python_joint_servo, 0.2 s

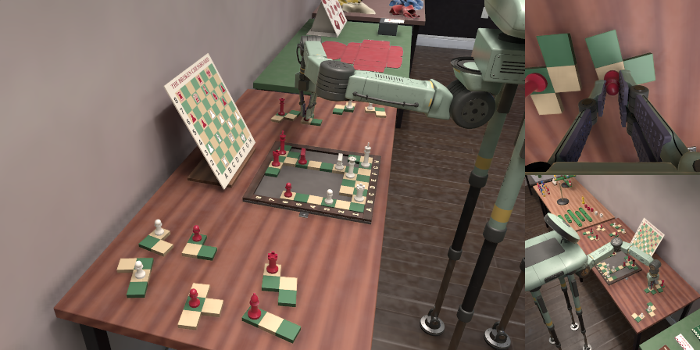R joints -11 97 92 89 83 88 31, 696 -311 42, 0 0 -100, -95 32 0, 15. Torso joints 616. Base. Camera 512 1240 731, 19 -83 -53, -97 -22 1
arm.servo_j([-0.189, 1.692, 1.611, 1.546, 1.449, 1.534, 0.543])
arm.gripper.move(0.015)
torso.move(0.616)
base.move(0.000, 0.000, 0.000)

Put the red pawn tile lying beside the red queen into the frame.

arm.servo_j([-0.189, 1.696, 1.607, 1.546, 1.445, 1.538, 0.544])
arm.gripper.move(0.000)
